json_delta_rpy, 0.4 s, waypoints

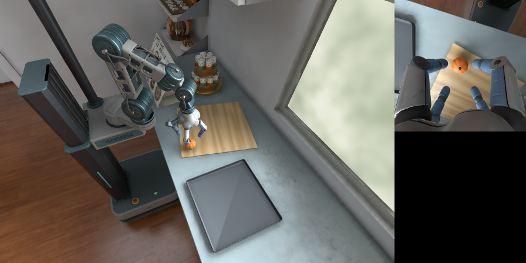R 348 -254 947, 0 0 -100, 50 87 0, 80, tips 0 -50 157, 49 0 158, 0 49 157, -49 0 158. Base. Camera 177 -813 1683, 22 59 -78, 93 -37 -2

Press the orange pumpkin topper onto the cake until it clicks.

{"arm": {"position": {"x": 1.0, "y": -1.4, "z": -64.7}, "grip": 0.45, "thumb": {"thumb_x": 0.0, "thumb_y": 6.0, "thumb_z": 0.0}, "index": {"index_x": -6.0, "index_y": 0.0, "index_z": 0.0}, "middle": {"middle_x": 0.0, "middle_y": -6.0, "middle_z": 0.0}, "ring": {"ring_x": 6.0, "ring_y": 0.0, "ring_z": 0.0}}, "base": {"forward": 0.1, "left": 0.0, "turn_left": 0.0}}
